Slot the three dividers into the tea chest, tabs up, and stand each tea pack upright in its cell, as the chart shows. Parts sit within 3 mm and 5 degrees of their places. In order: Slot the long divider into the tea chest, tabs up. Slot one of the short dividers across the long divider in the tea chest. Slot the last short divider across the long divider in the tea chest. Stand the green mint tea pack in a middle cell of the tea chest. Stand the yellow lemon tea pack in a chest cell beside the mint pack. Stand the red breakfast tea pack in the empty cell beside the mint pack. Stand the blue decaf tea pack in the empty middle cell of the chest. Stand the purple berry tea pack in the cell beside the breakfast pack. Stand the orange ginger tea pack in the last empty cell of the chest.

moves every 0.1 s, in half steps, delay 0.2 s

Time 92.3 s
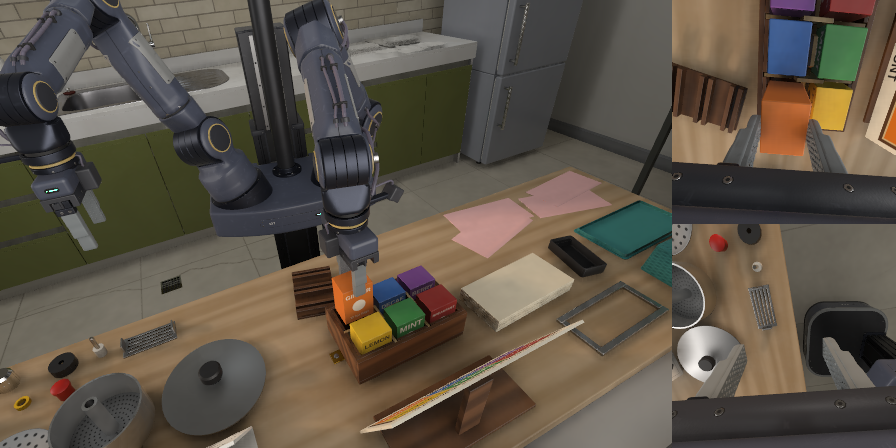C535 R387588378500600500467500595076e381506453 L498616362501600501541500409044e488525433

L501544502
L502530503
L500518503
L500508503
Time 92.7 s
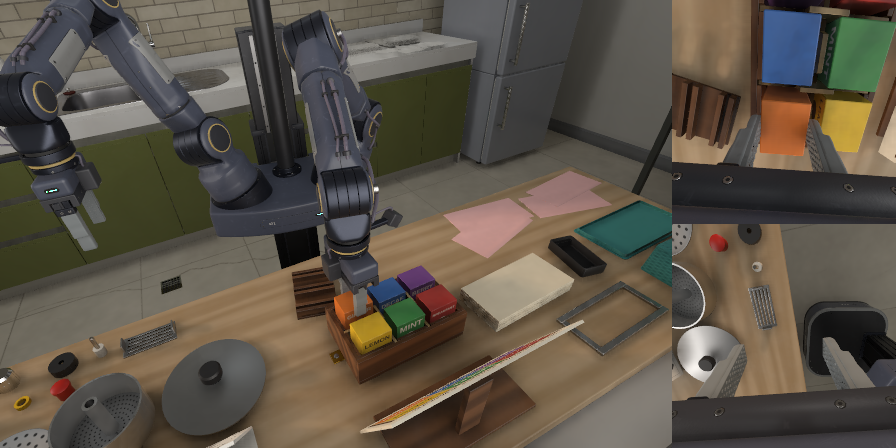C535 R387588378500600500467500595076e381506453 L498626363501600501541500409044e488528430

hold
hold
L501498502500500500510
L501498502500500500504
hold
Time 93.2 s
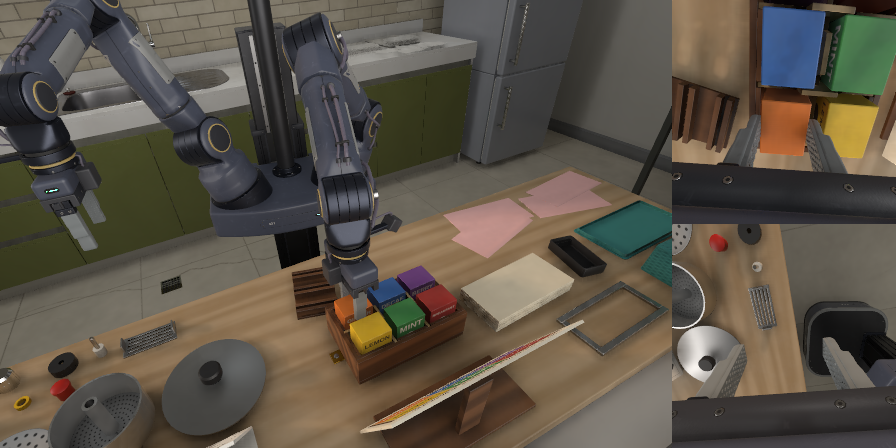C535 R387588378500600500467500595076e381506453 L498628363501600501541500409044e488529429

hold
L502486503
L502464503
L499440506
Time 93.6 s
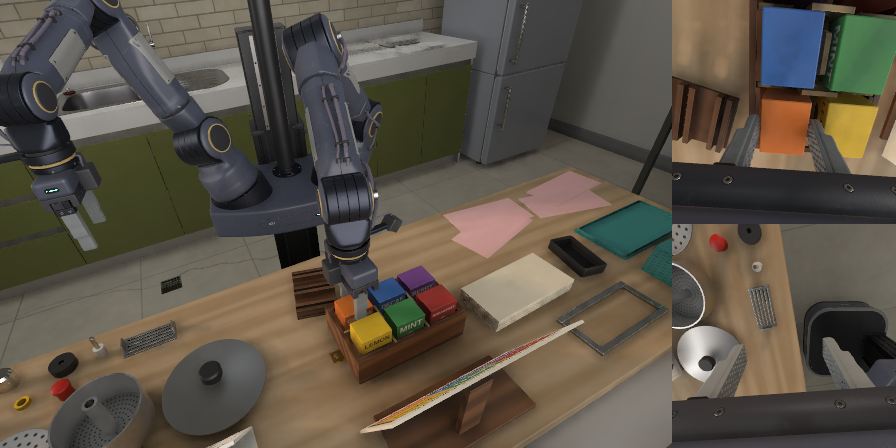C535 R387588378500600500467500595076e381506453 L498627363501600501541500409048e487529429

L500420513
L499414531
L495418556
L491436577e496446576
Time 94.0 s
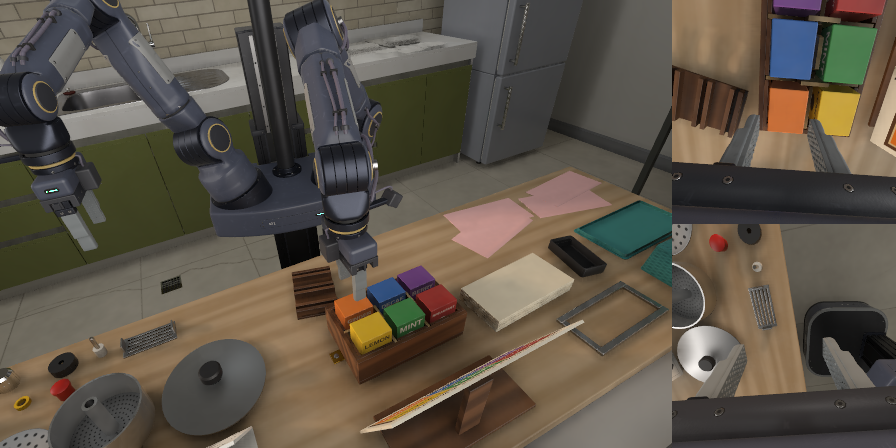C535 R387588378500600500467500595076e381506453 L498611366501600500541500409048e489521437

L491456590
L488470600
L488476603
L490480591
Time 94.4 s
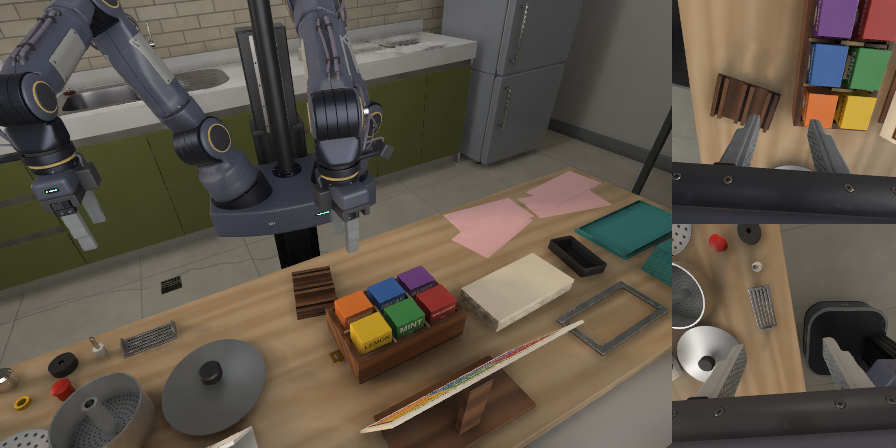C535 R387588378500600500467500595076e381506453 L496600384501600500541500409048e489509455

L493482576
L497490548
L499496521
hold
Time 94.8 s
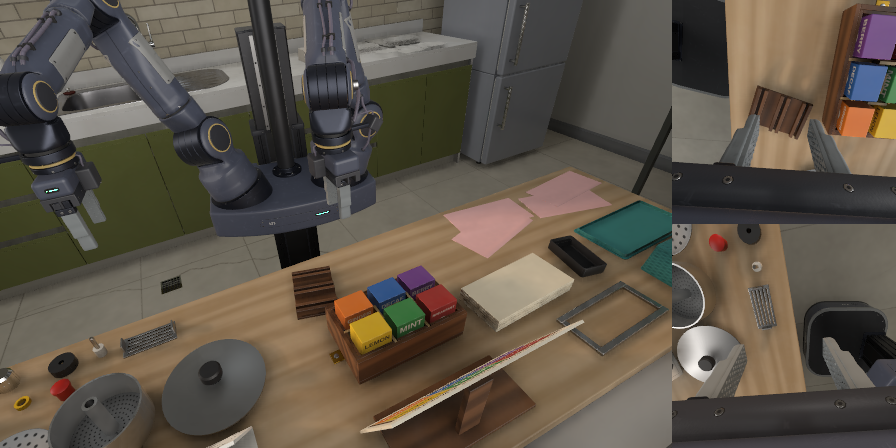C535 R387588378500600500467500595076e381506453 L494597400501600500541500409048e493503470

hold
hold
hold
hold
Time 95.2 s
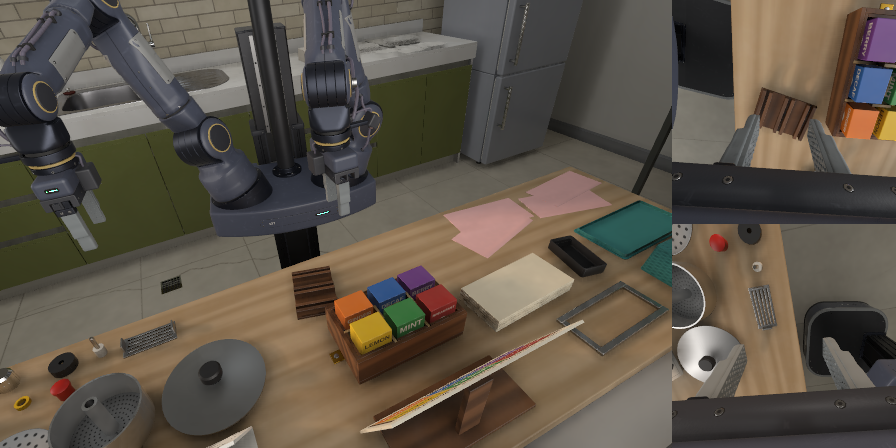C535 R387588378500600500467500595076e381506453 L494597400501600501541500409048e493503470

hold
hold
hold
hold
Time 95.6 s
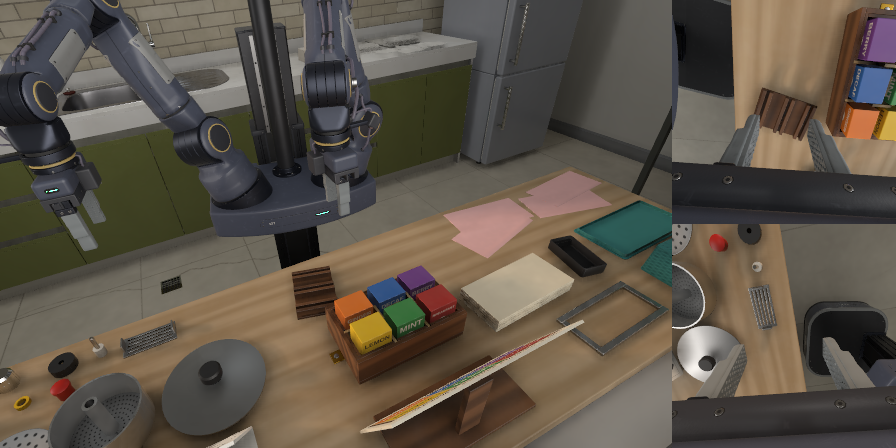C535 R387588378500600500467500595076e381506453 L494597400501600501541500409048e493503470

hold
hold
hold
hold
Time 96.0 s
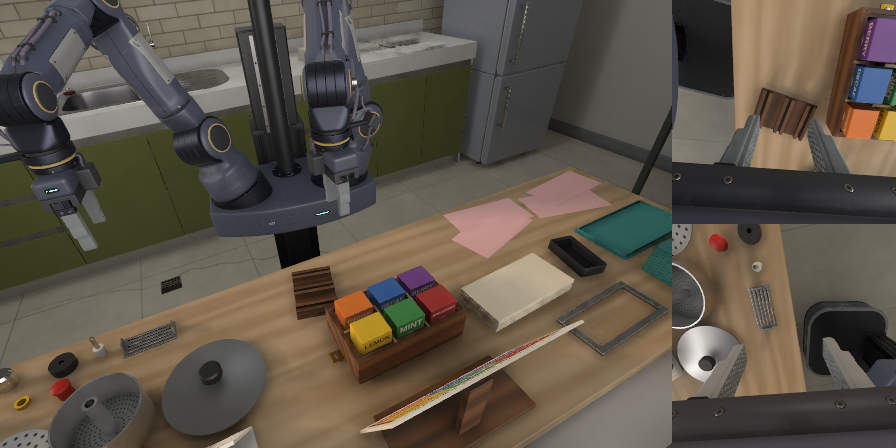C535 R387588378500600500467500595076e381506453 L494597400501600501541500409048e493503470

done
